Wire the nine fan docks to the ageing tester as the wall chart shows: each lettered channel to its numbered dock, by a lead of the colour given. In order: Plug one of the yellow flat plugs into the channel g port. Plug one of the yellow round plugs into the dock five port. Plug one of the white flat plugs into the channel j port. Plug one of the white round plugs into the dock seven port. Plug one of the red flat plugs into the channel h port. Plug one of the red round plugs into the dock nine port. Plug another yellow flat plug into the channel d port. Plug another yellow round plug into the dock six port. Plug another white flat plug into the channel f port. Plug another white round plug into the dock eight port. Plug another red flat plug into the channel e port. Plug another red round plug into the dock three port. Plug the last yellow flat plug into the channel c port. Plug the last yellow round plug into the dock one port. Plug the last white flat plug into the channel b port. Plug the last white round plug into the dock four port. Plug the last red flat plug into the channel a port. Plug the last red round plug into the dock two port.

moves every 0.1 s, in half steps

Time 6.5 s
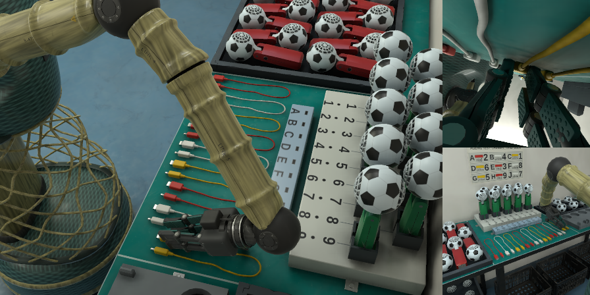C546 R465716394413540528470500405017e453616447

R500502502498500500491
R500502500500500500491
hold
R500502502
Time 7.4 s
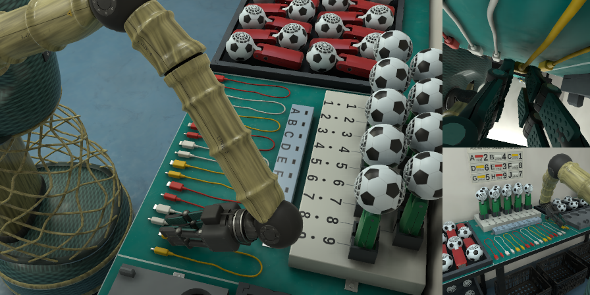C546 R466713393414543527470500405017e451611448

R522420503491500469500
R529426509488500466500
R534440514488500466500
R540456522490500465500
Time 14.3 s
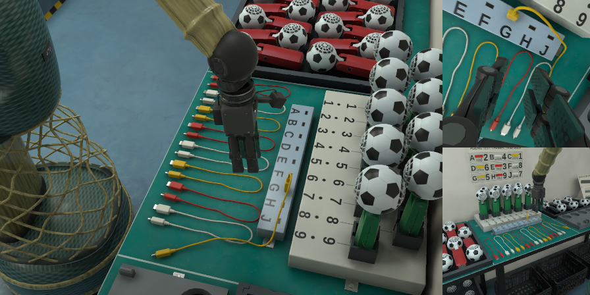C546 R502687417505599489486490401032e417564485

R458500469497488536500e530526505
R458500469497490536500e532528504
R458500469498490534500e533528500
R458502469498488534500
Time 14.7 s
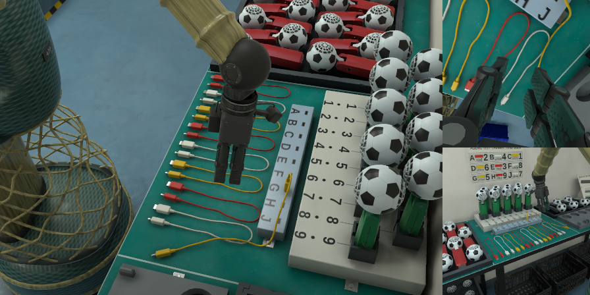C546 R493687410481597487498486401032e423569485

R458502467497488536500
R460502468497488536500
R462504470497488536500
R459504472497490536500
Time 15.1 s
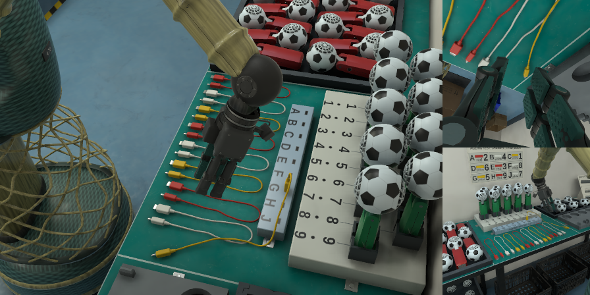C546 R484688403457589483511486402032e430575483

R461504472497490536500
R462504470498488534500
R460506470498488534500
R460508470497488536500
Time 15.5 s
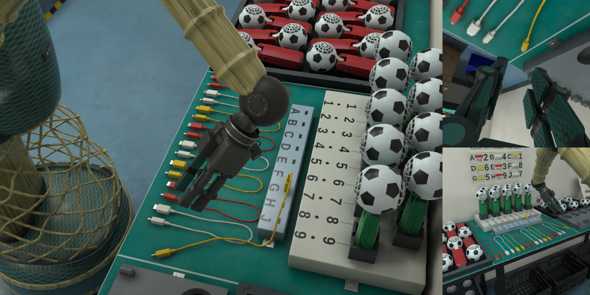C546 R477689397440577478521488403032e436582482

R461514472497488536500
R463526475498488534500
R464536477498488534500e542558506
R470546480496488534500
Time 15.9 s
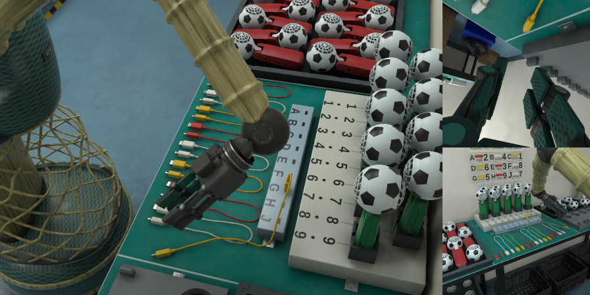C546 R467695391423556470533495406032e444592482

R477556484496488532500
R482558489498490526500
R483552492498494518500
R488534497500498510500
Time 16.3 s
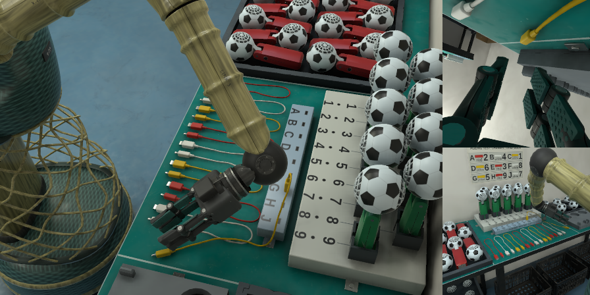C546 R464706388417542464539500408032e452606482

R494514499
R500502502
hold
hold
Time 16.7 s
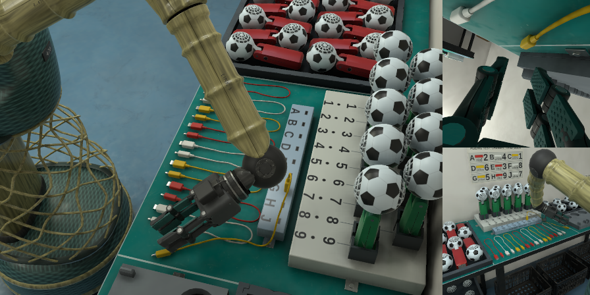C546 R463708388416541464539500408032e453608482

R500512498500510500487
R501524496500522500500
R499532494500524500500
R499532496500518500500
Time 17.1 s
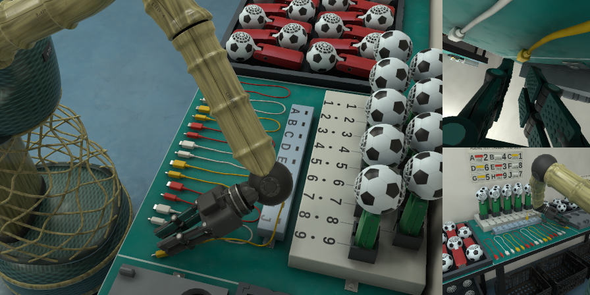C546 R463713387412540476526500403019e455612475

R500526500500510500500
R500520500
hold
R498502500
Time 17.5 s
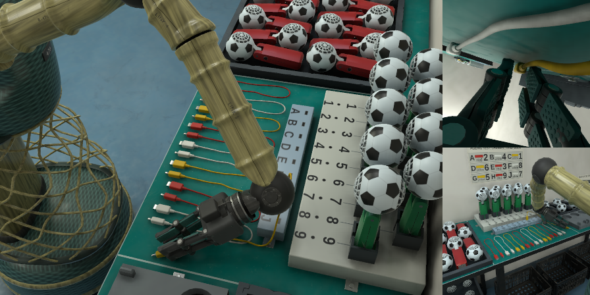C546 R463716387411540479523500403019e457616472

R498502500500500498491
R498502500500500498491
R498502500500500500491
R498502500500500500494
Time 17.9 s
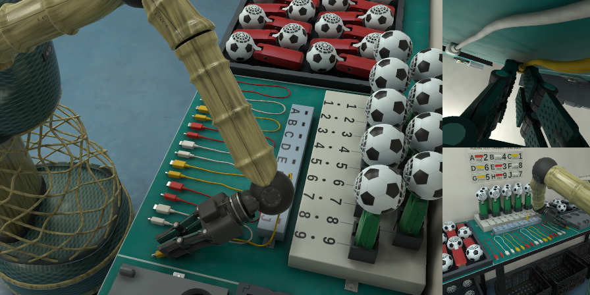C546 R463717387411540479523500403012e457616472

R498502500500500500494
R498502500500500500494
hold
hold
R504474501499500496500
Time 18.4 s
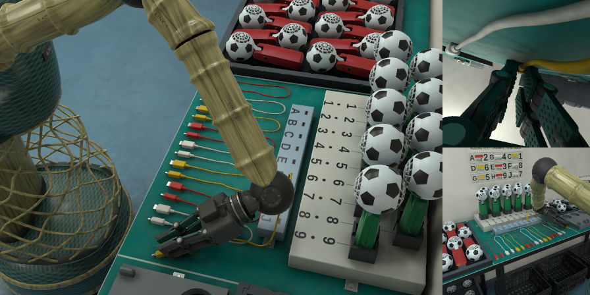C546 R463716387411541479523500403011e457616472

R510442502500502492500
R511414505500504484500e468432513
R515402506500506475500e457418514
R520398509499508471500
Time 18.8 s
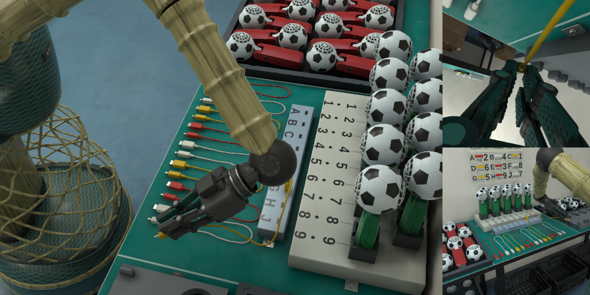C546 R466700388416551481520497402011e450602475

R528402513499508469500
R544418523500510467500
R560438533498510465500
R567462537498510465500
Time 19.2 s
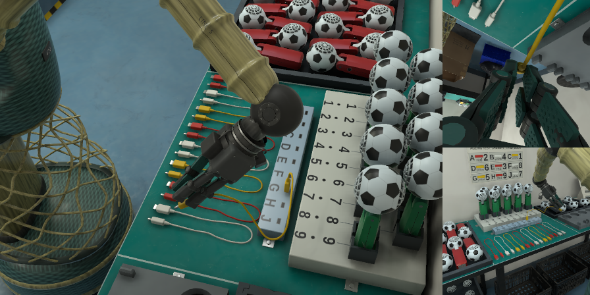C546 R478681394433573486511491401011e439586477

R570480542498510465500
R570492543501510463500
R570494543501510463500
R566494543499510461500e479478520
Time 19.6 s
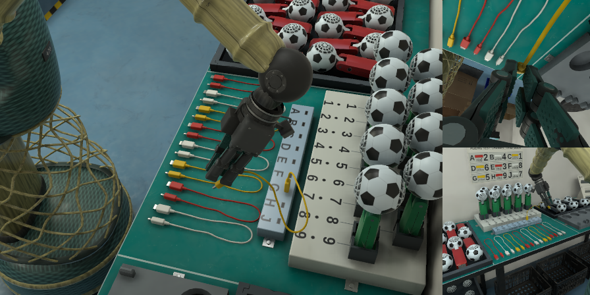C546 R491679402451587490502490401011e434580479

R567496545499508461500
R567498547499508463500
R567498545499510463500
R566500543499510461500
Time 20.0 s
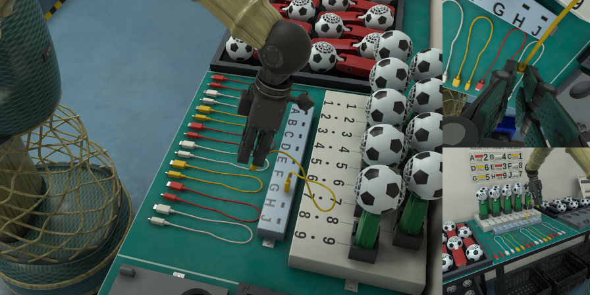C546 R508678413480598492490490401011e430576484

R567500545499510461500
R569500547499510461500
R572504550499508461500e487490528
R575504549499508463500
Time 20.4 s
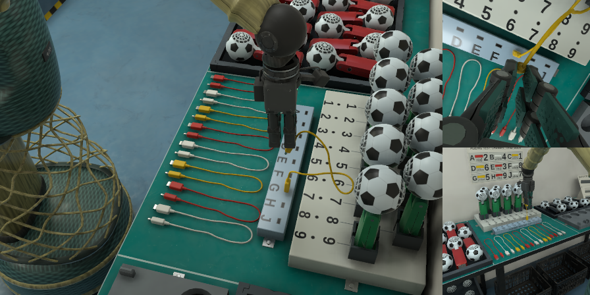C546 R522678422505600492482493402011e426573489

R575510549499510463500
R573528546498508465500
R568548541498508467500
R551566527499506471500
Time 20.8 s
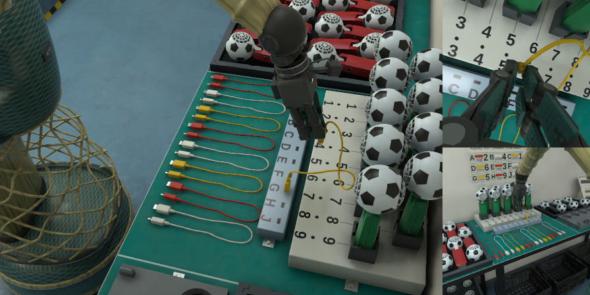C546 R539685433531594489473498404011e427574493

R529574515499504477500
R515566506499502485500e519516482
R508554502e521520489
R503534503500500500500
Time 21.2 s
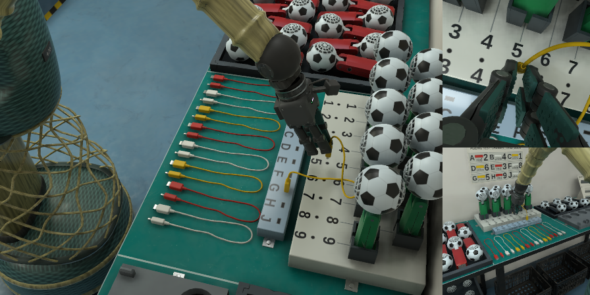C546 R542697434539591488471500404011e431578490

hold
hold
R497500497
hold
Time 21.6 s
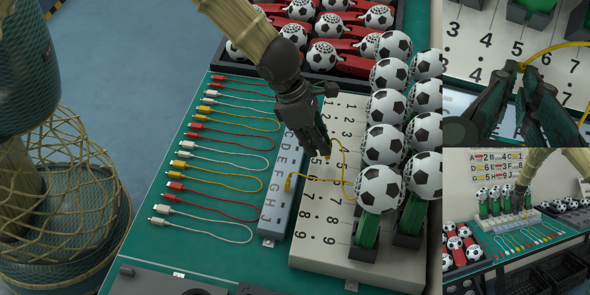C546 R542699434539591488471500404011e432578489

hold
hold
hold
R505504505
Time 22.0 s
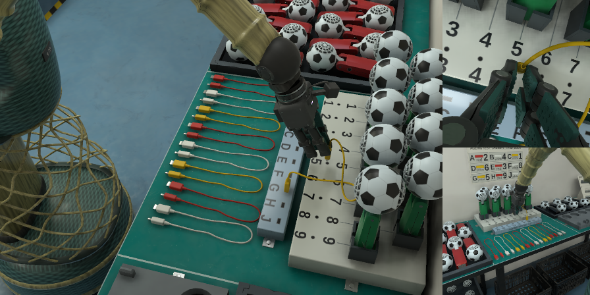C546 R542699434539591488471500404011e432578489

R506510510
R504512509
R501510504
R500508500
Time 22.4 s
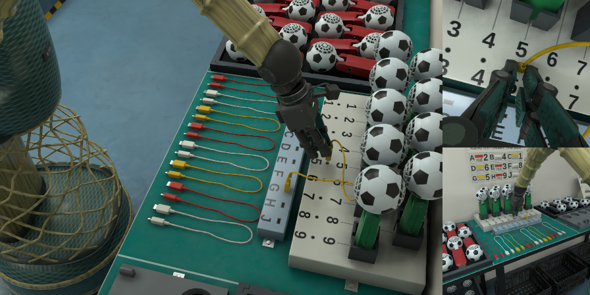C546 R543701435539591488471500404011e433580490

R500508500
R500510502
R500512502
R500516500
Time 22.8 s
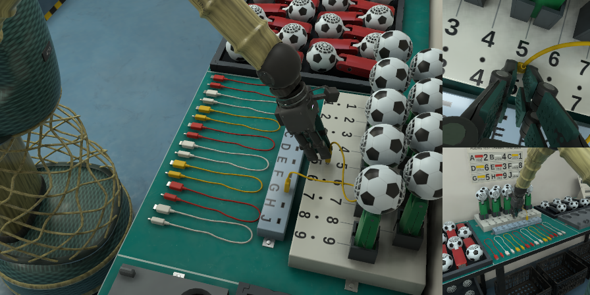C546 R543703435539591488471500404011e434580489

R500518500
R500522500
R500526500
hold
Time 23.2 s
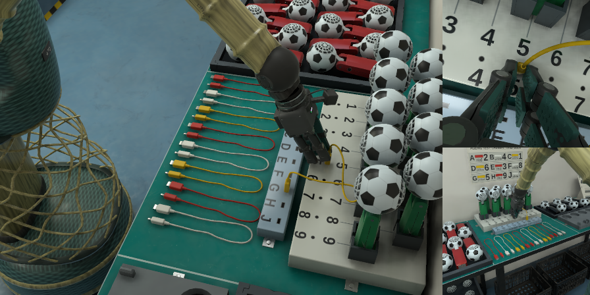C546 R543705435540591488471500404011e434581488

hold
R500508500
R500502500
R500500500
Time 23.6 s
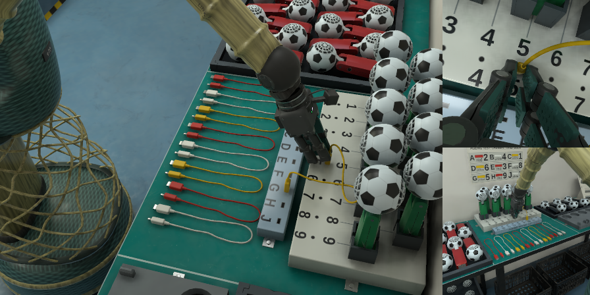C546 R543705435539591488471500404011e434581489

R498498500
R498496500
hold
hold
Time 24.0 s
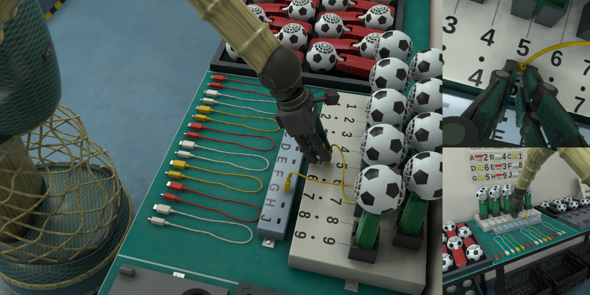C546 R543705435539591488471500404011e434581488

R498498500500500500510
hold
hold
hold
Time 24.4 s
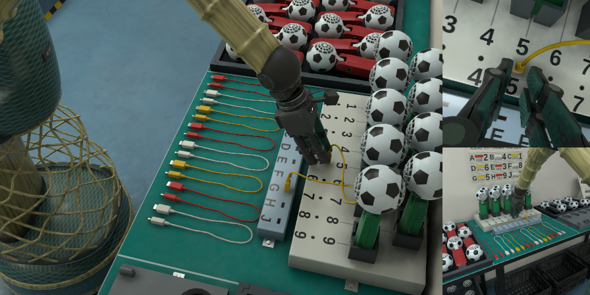C546 R543705435539591489471500404021e434581488

R495484503
R484458508500500502500
R471432509502500509511e472472532
R463416510507500520500e475478537
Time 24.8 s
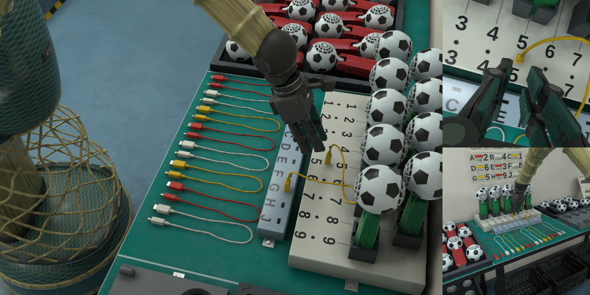C546 R539696436537592489471500404022e430577492

R450420502509500531500e477482525
R432438492510500535500e482484508
R422458481512500538500
R418480474512500538500
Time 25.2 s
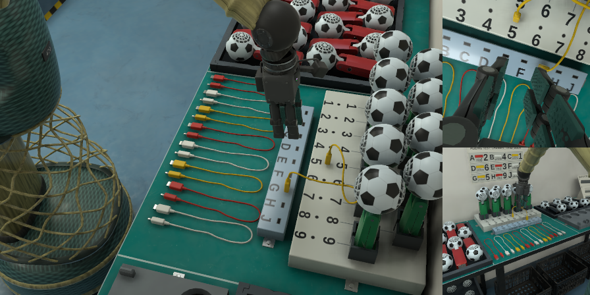C546 R526682435513599496472500404032e425572494

R421496471512500538500
R423502471511502540500
R426502472511502540500e519514472
R427502470512500538500e520516470
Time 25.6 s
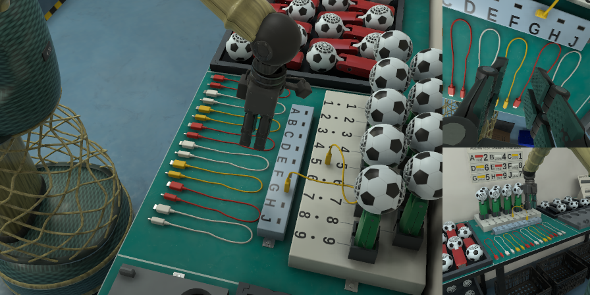C546 R507681428482598505471500404032e427573488

R429504471512500538500
R429504471511500540500
R431502471511500540500
R430504473512500538500
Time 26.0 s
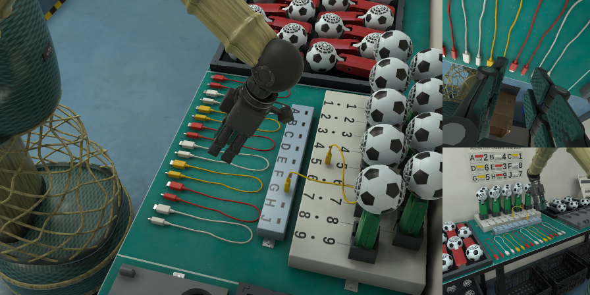C546 R491682421456589513471500404032e430576481

R428506473512500538500
R429506471513500540500e526530469
R429510471513500540500
R428518473512500538500
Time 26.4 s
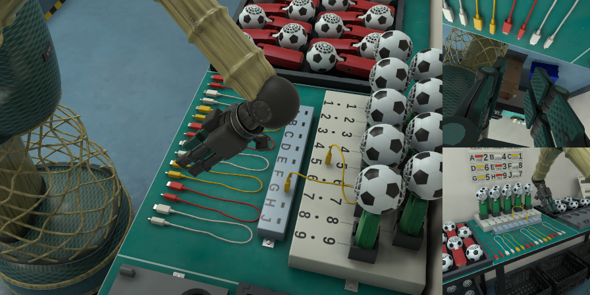C546 R478683416436574520471500404032e435581474

R431534477512500538500
R442558486512500538500
R458576494510500535500
R473580500509500531500e554580482
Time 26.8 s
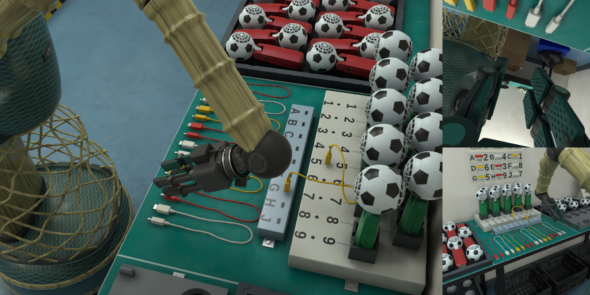C546 R464697412417550525471500404032e443592467

R481570504507500524500e546572488
R484558506505498515500
R489538503502498507500
R495516503
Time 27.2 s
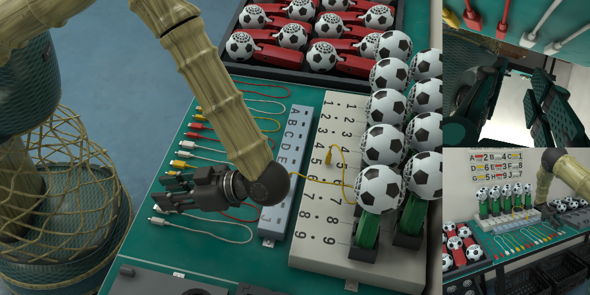C546 R461708413412540526472500404032e450604465

hold
hold
hold
hold
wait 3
